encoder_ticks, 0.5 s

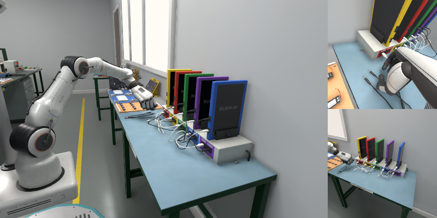R joints -39 37 70 -67 87 96, 704 325 42, 24 12 -96, 43 -90 -1, 8, tips 24 46 155, 25 89 157, 9 62 105, -14 57 94, -30 55 85. Torso joints 272. Base. Camera 187 -812 452, 47 83 -30, 88 -48 2
1608,2469,2842,1291,3035,3137,8,24,46,155,25,89,157,9,62,105,-14,57,94,-30,55,85,272,0,0,2048

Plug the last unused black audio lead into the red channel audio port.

1610,2522,2818,1296,3007,3166,8,24,46,155,25,89,157,9,62,105,-14,57,93,-30,56,84,272,0,0,2048
